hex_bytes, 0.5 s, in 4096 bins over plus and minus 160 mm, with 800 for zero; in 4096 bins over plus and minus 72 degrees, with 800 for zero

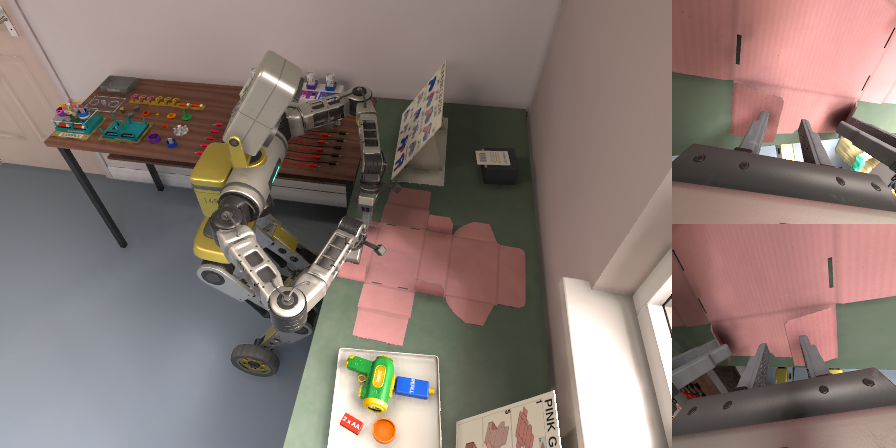R 13 1126 876, 9 94 33, -24 35 -91, 42. L 47 1126 998, -9 94 -33, -24 -34 -91, 43. Base. Camera 1942, -4 75 66, 100 5 0

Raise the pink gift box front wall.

8058536007238067FF9D57FD7B15F98E27FF8029D2800800800
